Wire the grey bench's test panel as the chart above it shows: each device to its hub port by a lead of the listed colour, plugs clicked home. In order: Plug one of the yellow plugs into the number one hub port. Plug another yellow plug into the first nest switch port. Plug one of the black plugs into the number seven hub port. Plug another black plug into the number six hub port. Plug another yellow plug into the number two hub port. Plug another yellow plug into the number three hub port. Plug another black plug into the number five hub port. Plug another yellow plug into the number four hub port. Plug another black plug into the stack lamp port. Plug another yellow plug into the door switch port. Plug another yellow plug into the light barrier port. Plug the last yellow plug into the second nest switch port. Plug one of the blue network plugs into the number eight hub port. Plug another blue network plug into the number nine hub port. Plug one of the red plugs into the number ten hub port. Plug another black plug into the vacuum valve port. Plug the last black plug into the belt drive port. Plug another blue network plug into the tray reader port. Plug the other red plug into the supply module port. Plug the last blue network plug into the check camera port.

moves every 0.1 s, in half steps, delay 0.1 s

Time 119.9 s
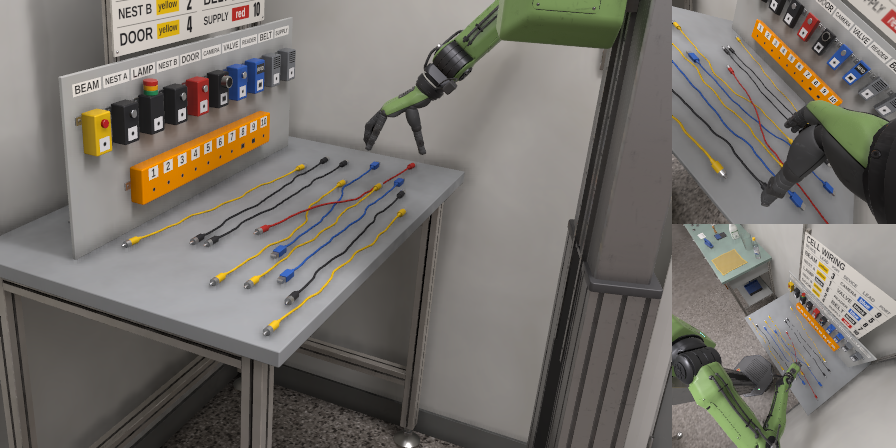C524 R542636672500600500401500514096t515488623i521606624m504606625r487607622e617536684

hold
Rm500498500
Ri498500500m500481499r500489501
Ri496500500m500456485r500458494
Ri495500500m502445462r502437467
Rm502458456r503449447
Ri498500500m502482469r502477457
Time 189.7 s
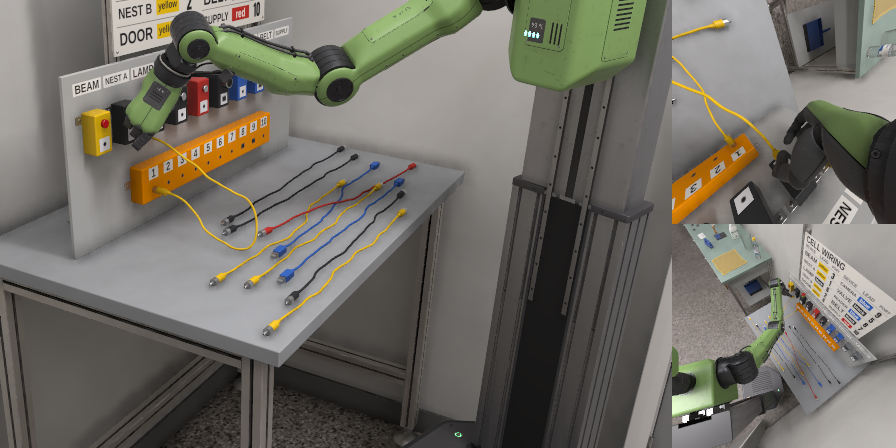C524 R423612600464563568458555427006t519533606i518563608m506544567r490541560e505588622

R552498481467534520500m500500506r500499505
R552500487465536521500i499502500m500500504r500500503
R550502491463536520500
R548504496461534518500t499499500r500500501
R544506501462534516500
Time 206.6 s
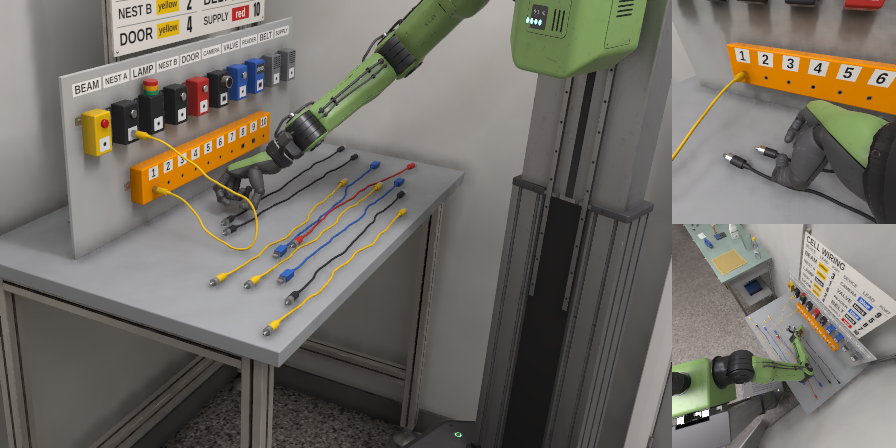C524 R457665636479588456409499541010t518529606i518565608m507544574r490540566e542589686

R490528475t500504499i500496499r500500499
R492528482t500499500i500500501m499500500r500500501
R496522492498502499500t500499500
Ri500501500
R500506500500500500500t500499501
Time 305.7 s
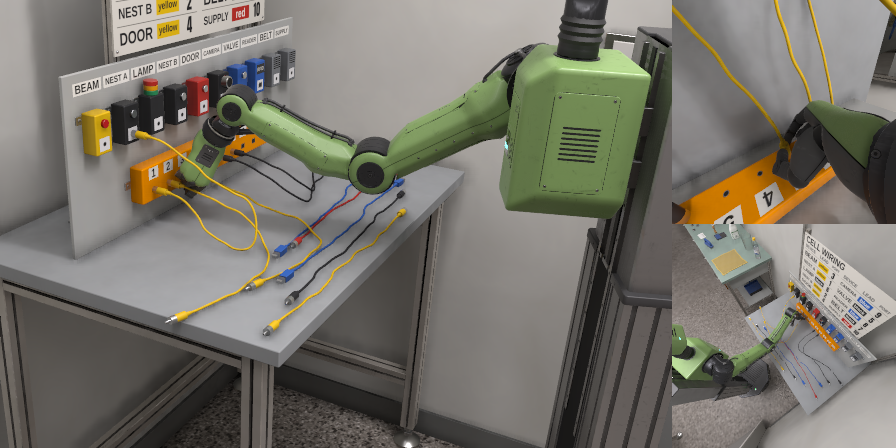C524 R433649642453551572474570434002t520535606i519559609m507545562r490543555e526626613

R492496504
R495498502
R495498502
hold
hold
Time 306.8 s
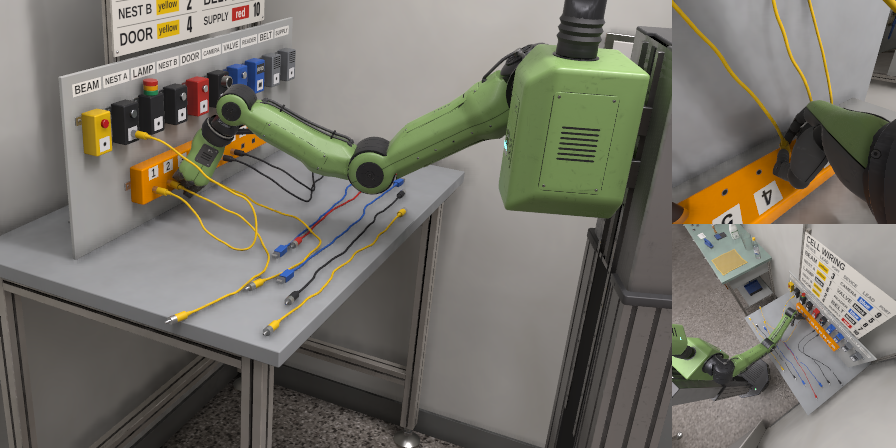C524 R433648642452551572474570433005t518533606i518562608m507542571r490541563e526627613

R498500499m499502506
R505496491t500500499
R514492484498500499500t501501500m500502504
R527486474496500499500i500499500m500503503
R538484465496500500500
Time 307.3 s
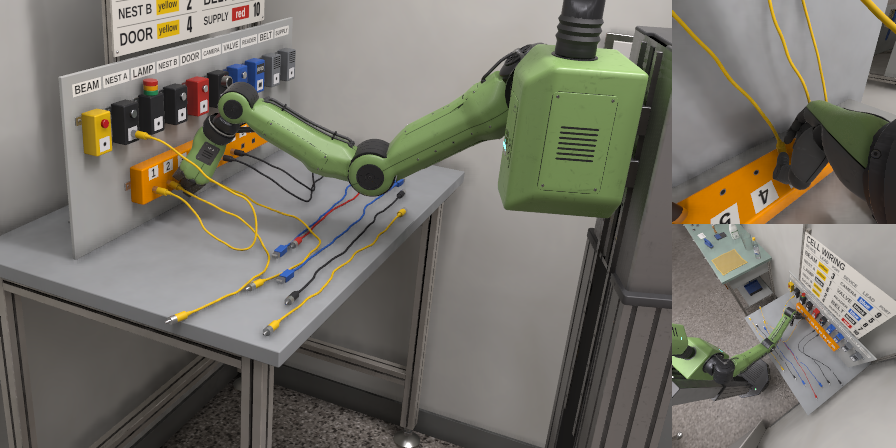C524 R435646639452552571474569432007t518531607i518563608m506543576r490540566e527629612

R556490465497500503500m500502501
R575496470499500504500t500497500i500503500m500500499
R593496479499502504500i499504500m500499498
R605488488497508503500
R608472497490522503500i500501500
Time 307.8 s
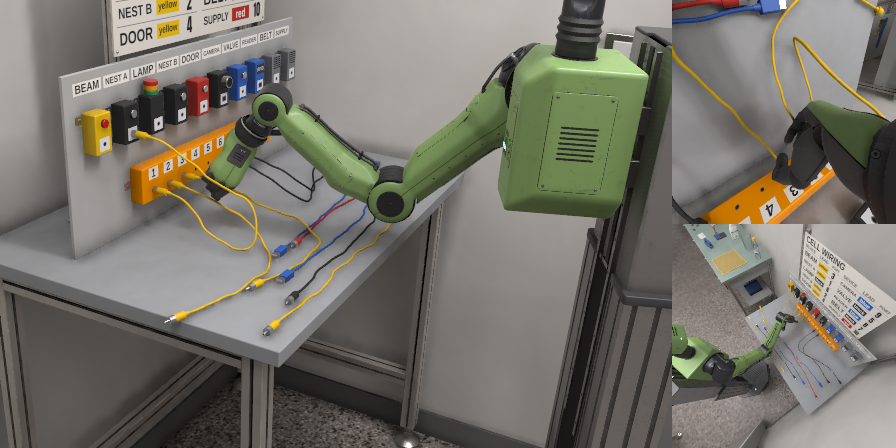C524 R455644631452551571471567431011t518529607i517566608m506544575r490540566e539642610

R598458511485536505500
R571452528482548508500m500500499
R544454542481552512500
R524454550481554516500
R515456550482552519500
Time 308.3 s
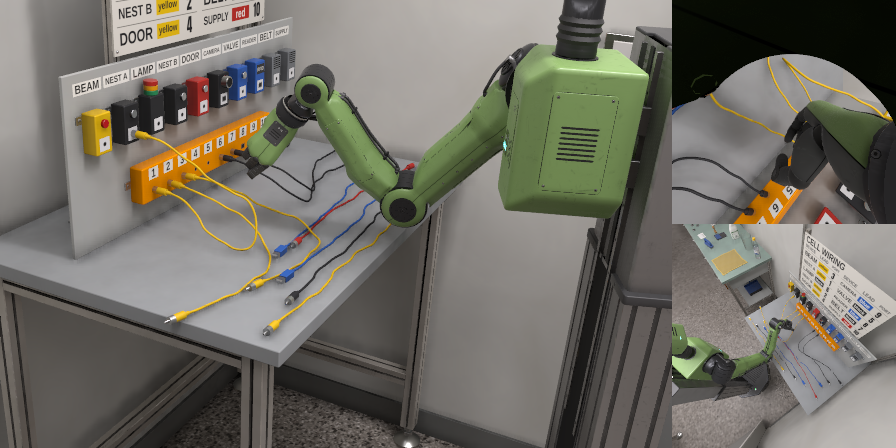C524 R472632639478560577435550442012t518528607i518566608m506544574r490540566e543643618

R512460554483552522500
R511462555485550524500
R513468556484550526500
R516472555485548529500
R520476554488546534500
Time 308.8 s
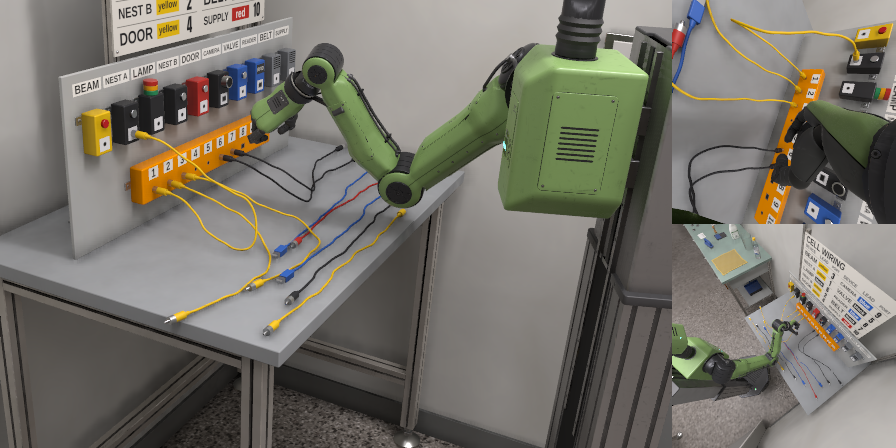C524 R477624653496568573407525472012t518528607i518566608m506544574r490540566e544638631

R523482553491540537500
R526490550495534543500
R531498543498528546500
R536514530500514545500
R538530514502500541500
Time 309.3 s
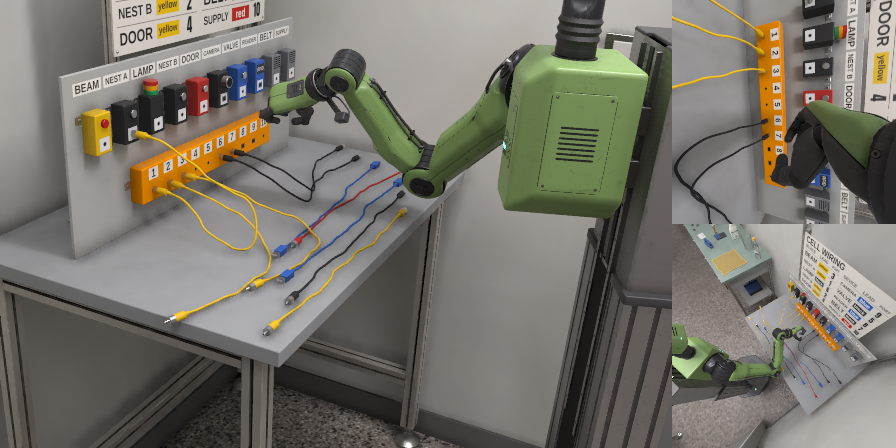C524 R483623663489568573401490495012t518528607i518566608m506544574r490540566e563639646

R538550490500486534500
R535564468494474528500
R529576449487470519500
R524580441479472511500
R518570445476478508500
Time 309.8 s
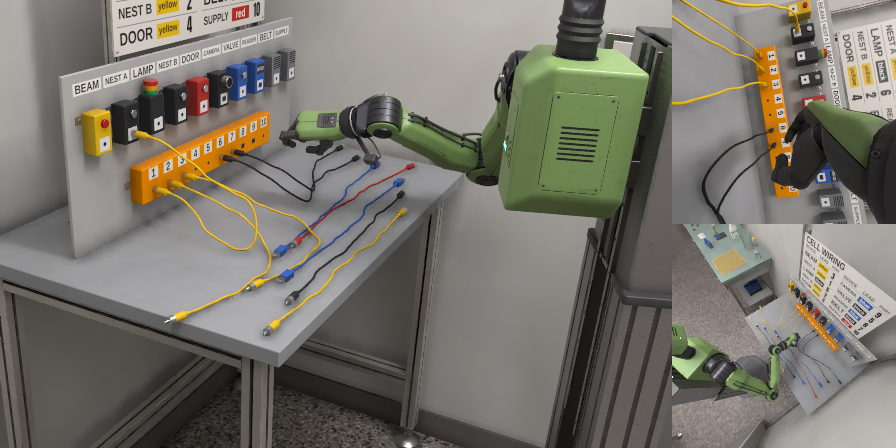C524 R490639654462568563408468478012t518528607i518566608m506544574r490540566e595636658

R515558454476484506500
R512542468482490504500
R508528479489494502500
R504514489
R501506496497498501500
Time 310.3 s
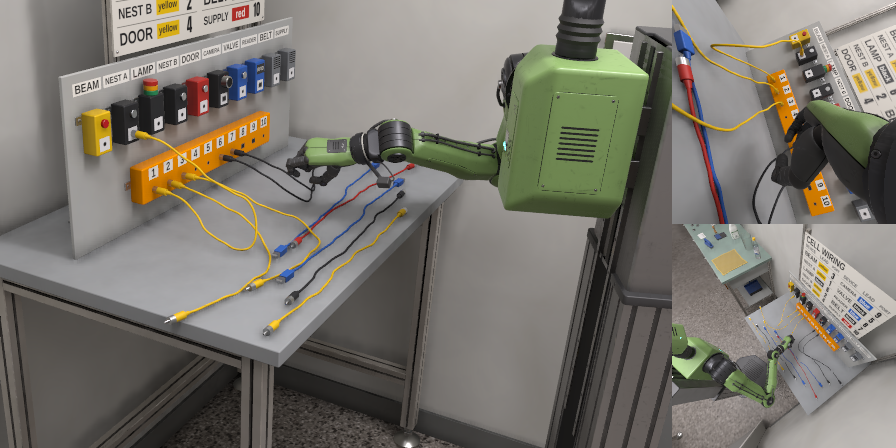C524 R492648646454574549411461475012t518528607i518566608m506544574r490540566e602637656

hold
R502500501500500500500
B500500498
B500500488
B500500473
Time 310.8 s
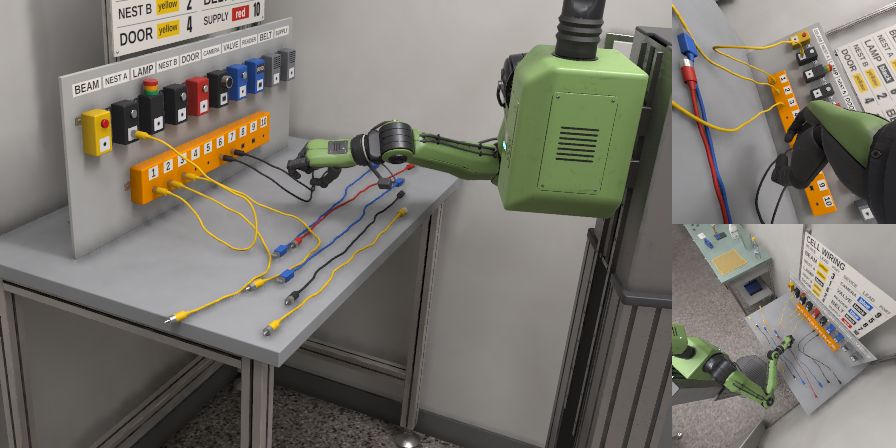C524 R494649648455574550411461477012t518528607i518566608m506544574r490540566e604637657

B500500455
R503498503 B500500442
B500500432
B500500427
B500500428
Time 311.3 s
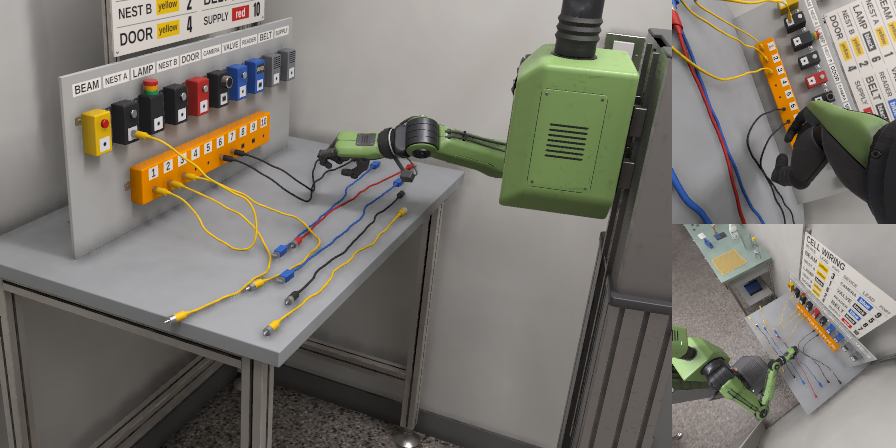C524 R515648669465574557408461494012t518528607i518566608m506544574r490540566e626636656

R500500500 B500500433
B500500444
B500500456
R498500499 B500500473
R497500497 B498500489
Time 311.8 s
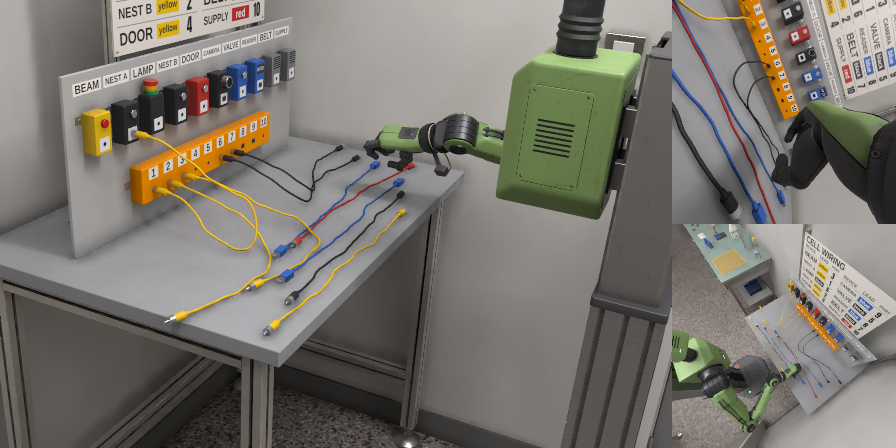C524 R539648684477574563409461512012t518528607i518566608m506544574r490540566e644635651

B488500499
B472500502
B459500501
B454500500
B460500500
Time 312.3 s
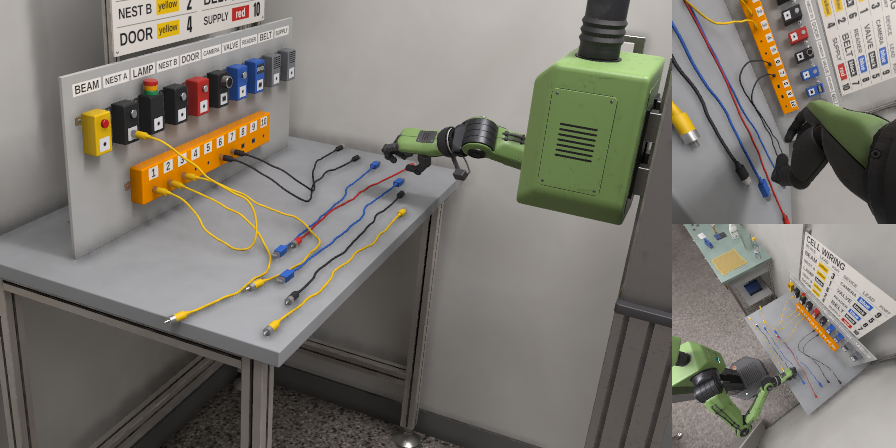C524 R552648677476574563409461512012t518528607i518566608m506544574r490540566e657636644

R495502502 B474500500
B491500502
B499500507
B501500517
B500500527
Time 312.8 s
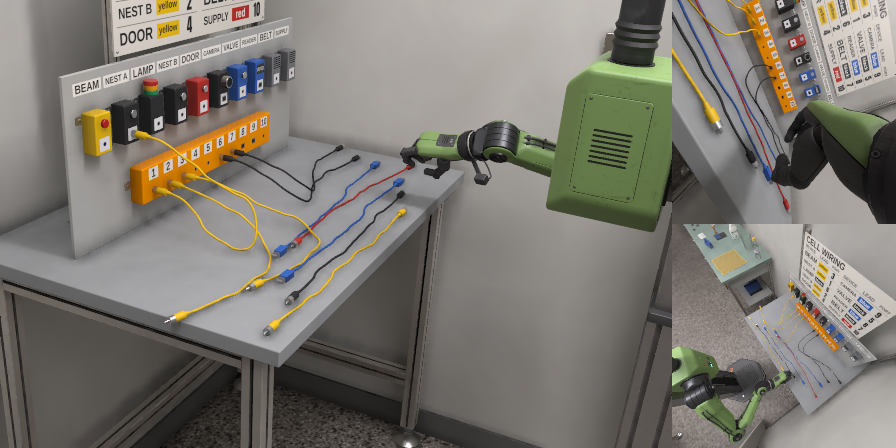C524 R553649672475574562408461509012t518528607i518566608m506544574r490540566e661636641

R501498496 B500500536
B500500545
R496500499 B500500553
B500500560
R499500497 B500500567
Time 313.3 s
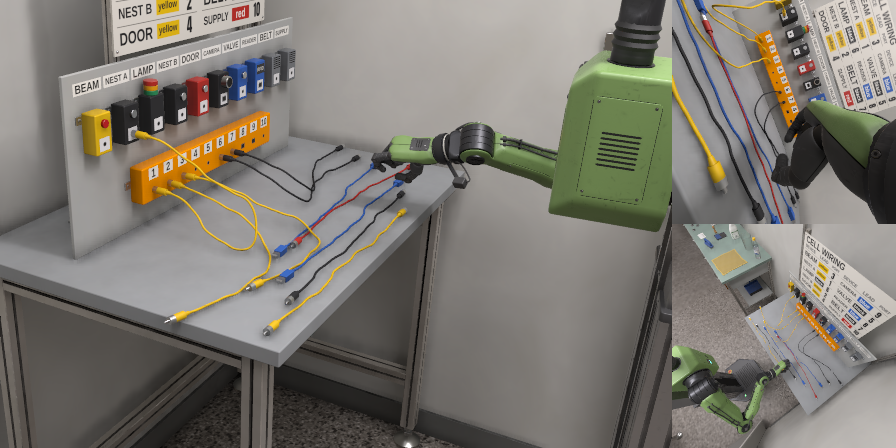C524 R533648659465574558408461494012t518528607i518566608m506544574r490540566e644637645

B500500573
B500500577
B500500581
B500500584
B500500586
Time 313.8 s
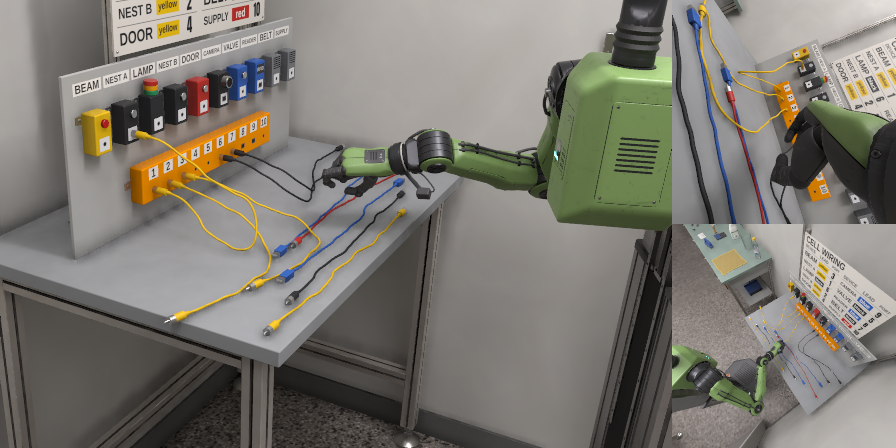C524 R505649629451574546413461469012t518528607i518566608m506544574r490540566e615637646

B500500588
B500500586
B500500585
B500500582
B500500578
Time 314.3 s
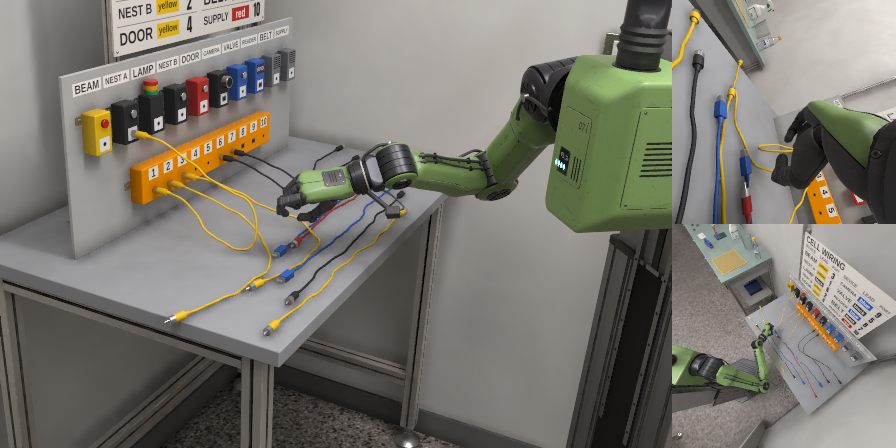C524 R484649584438574527428461442012t518528607i518566608m506544574r490540566e584638637

B500500574
B500500568
B500500562
B500500555
B500500547
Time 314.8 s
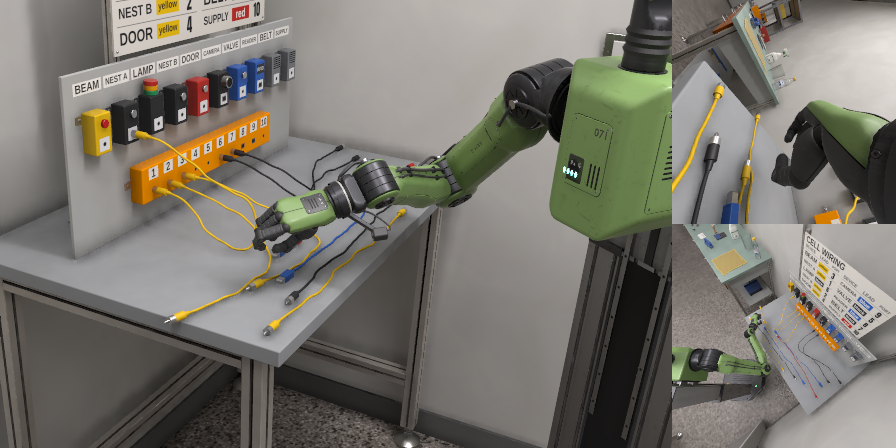C524 R478649554434574514442461429012t518528607i518566608m506544574r490540566e563638625

B500500537
R501498503 B500500528
B500500519
B500500510
R499500502
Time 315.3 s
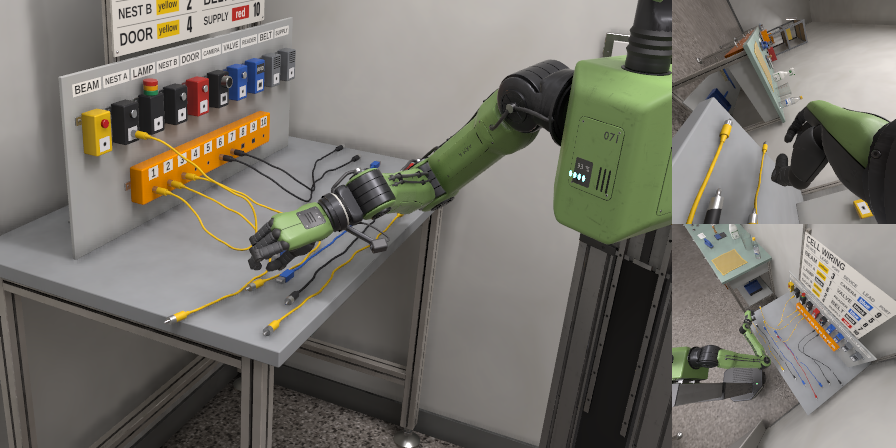C524 R478648540433574507448461424012t518528607i518566608m506544574r490540566e555637619

hold
hold
hold
R502500501497502497500
R504502506492506493500
R507504509487512489500
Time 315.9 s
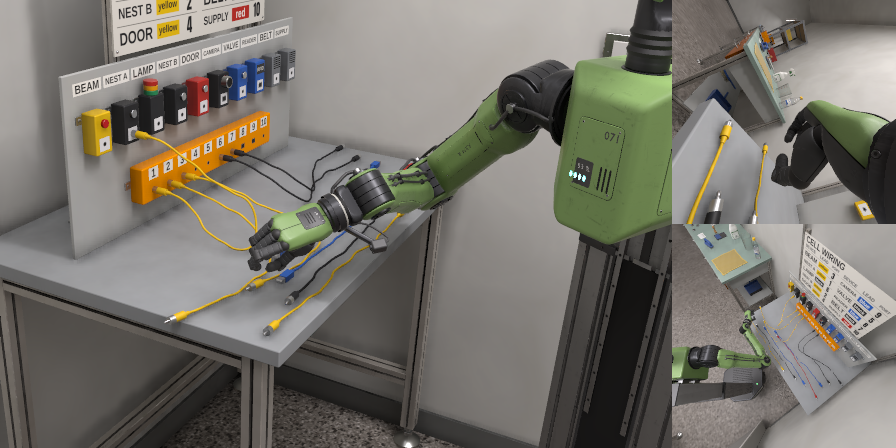C524 R478649541435576507446460426012t518528607i518566608m506544574r490540566e555636621

R508504512484514486500
R512506515479520482500
R513508517476524478500
R516510521472528477500
R517510523470530476500
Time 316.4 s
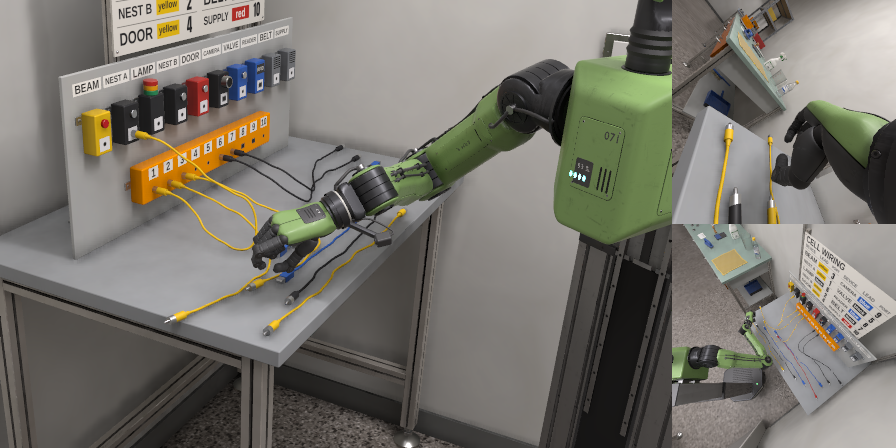C524 R482651545449586502427458446012t518528607i518566608m506544574r490540566e554631625

R517510523468532477500
R518512521468534477500
R517512523468536477500
R519514524469538480500
R518514526469538480500
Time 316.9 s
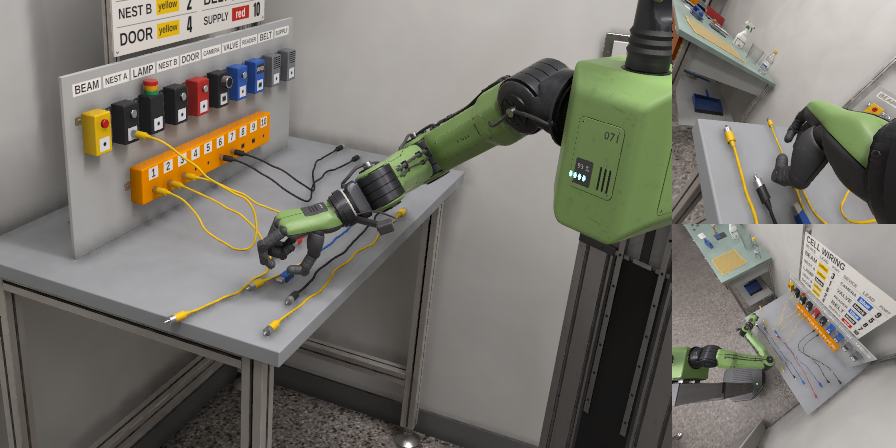C524 R486654550463593490410462479012t518528607i518566608m506544574r490540566e553624630

R519516524468538482500
R518516526468540484500
R518520526466540483500
R517524523469538484500
R516524521473534488500
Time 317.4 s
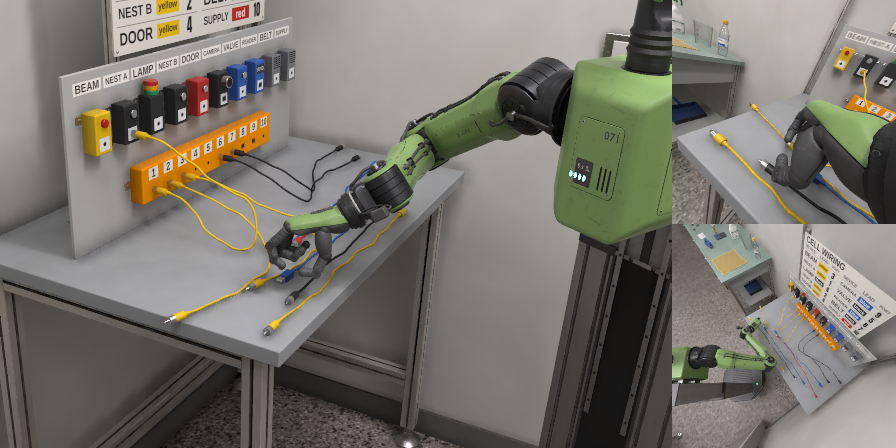C524 R491658555471592473405476521012t518528607i518566608m506544574r490540566e554619634

R513522516476528489500
R510520512479522492500
R507516509485516494500
R504512506491510497500
R503506503494506498500
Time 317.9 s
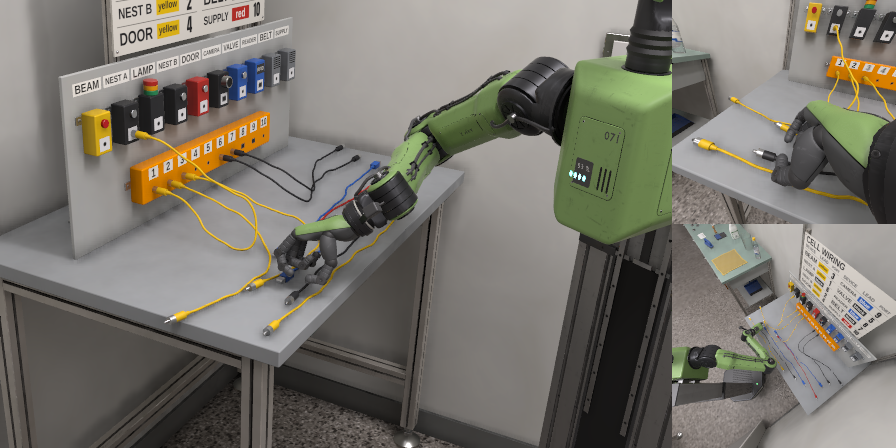C524 R494663558472588463410490543012t518528607i518566608m506544574r490540566e557619635

R502502501498502499500
hold
hold
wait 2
R501500498
hold
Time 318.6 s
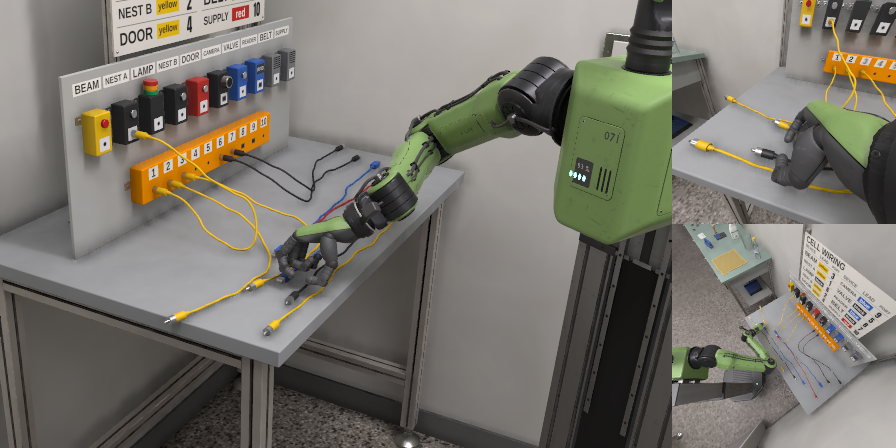C524 R494663559472588462411491545012t518528607i518566608m506544574r490540566e557619635

hold
hold
R496504492497496501500t500502499i500498499
R491512484496492500500t500506498i501494498m500500498r500500498
R489520479494492500500t500502499i500498499m500499500r501500500
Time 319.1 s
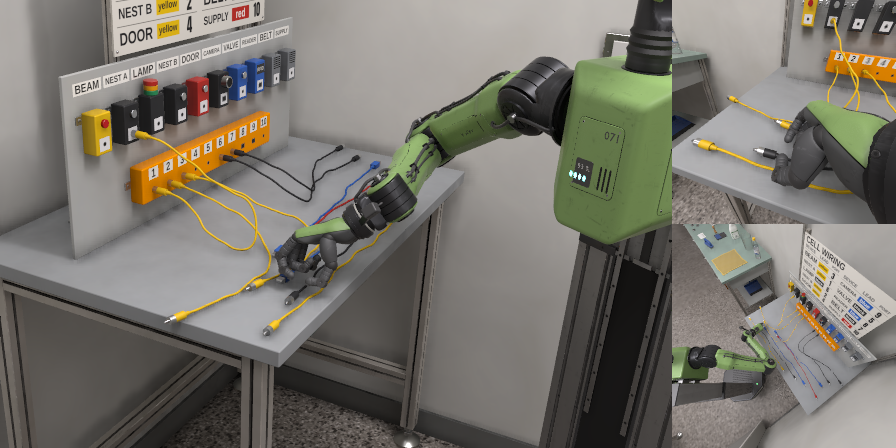C524 R493665557473587460410491542009t518530606i518564607m506544574r490540566e558621634

R489526477494494500500t500505498i500495498m500500498r500500498
R492528482494496498500t500498501i500501501m500500501r500500501
R495524490i500501501
R500514496498498499500m500500502
hold
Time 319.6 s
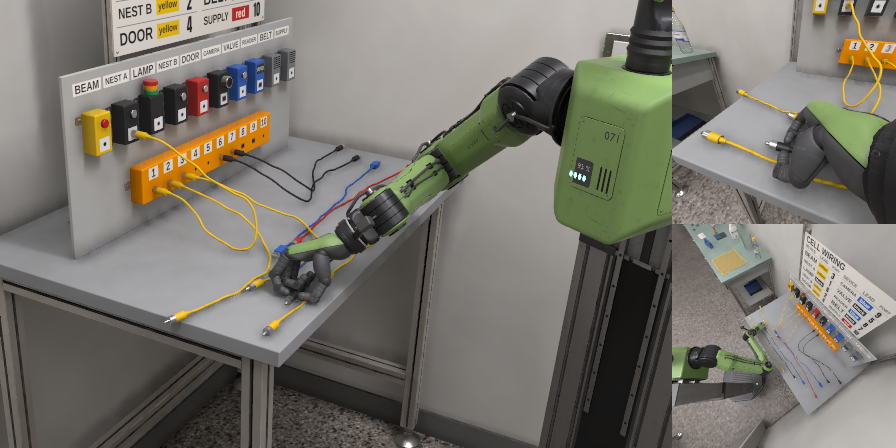C524 R492670553475586455408494539005t518533604i518563608m506543574r490540566e563630630

Rt499496502
R496504499t498500502i500496500
Rt498501502
Rt499501502i500495500
Rt499500501i500497499
